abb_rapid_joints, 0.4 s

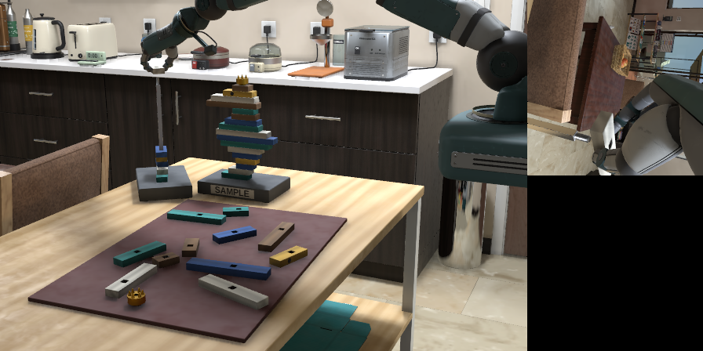R joints 2 55 52 17 -60, 886 -49 316, 48 -54 -69, 75 67 0, 12, tips 15 27 124, 16 64 125, 7 45 62. Torso joints 688. Base. Camera -113 1377 526, 43 -86 -27, -90 -44 -1
MoveAbsJ [1.9,54.6,52.0,17.1,-59.9], vmax, fine, tool0;
g_MoveTo 12.3;
Set_thumb [15.4,27.5,124.2];
Set_index [15.9,64.5,124.9];
Set_middle [6.5,45.0,62.2];
Set_torso [687.7];
Set_base [0.0,0.0,0.0];

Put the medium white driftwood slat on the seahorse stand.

MoveAbsJ [2.0,54.3,54.3,13.5,-58.3], vmax, fine, tool0;
g_MoveTo 0.0;
Set_thumb [17.3,48.0,118.1];
Set_index [18.5,45.8,118.5];
Set_middle [6.5,45.0,62.1];
Set_base [-0.1,0.0,0.0];
